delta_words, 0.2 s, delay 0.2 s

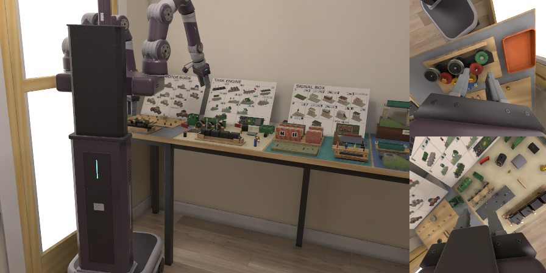R 10 249 2013, 25 90 35, 59 14 -79, 40. L -405 424 2051, -1 100 0, -62 0 79, 38. Base. Camera 507, 1 26 97, 100 -3 0

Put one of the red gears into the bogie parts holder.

R away 1 L down 2 near 3 tipaway 0 B500500500
